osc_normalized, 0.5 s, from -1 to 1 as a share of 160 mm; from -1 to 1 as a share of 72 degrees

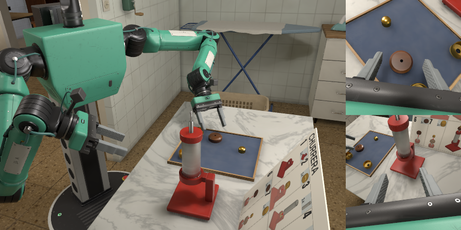R 613 -176 233, 41 75 -53, 88 -48 0, 59. L 531 279 66, 67 -28 -69, -38 -93 0, 76. Base. Camera 1165 -476 633, -67 58 -47, 67 74 -3

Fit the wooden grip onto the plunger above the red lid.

[0.000, 0.000, 0.000, 0.000, 0.000, 0.000, -0.08, 0.067, -0.024, -0.203, -0.001, 0.000, 0.007, -0.39, 0.000, 0.000, 0.000]
